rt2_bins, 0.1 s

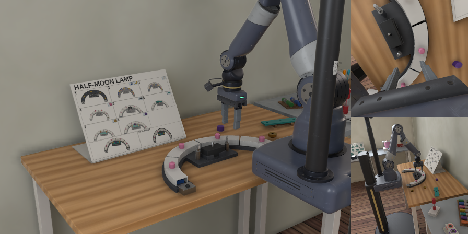R 391 52 103, 0 1 -100, 100 -6 0, 57. Base. Camera -697 984 612, 80 -51 -32, -55 -84 -1

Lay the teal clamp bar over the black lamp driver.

0 133 109 128 128 127 125 122 128 128 128
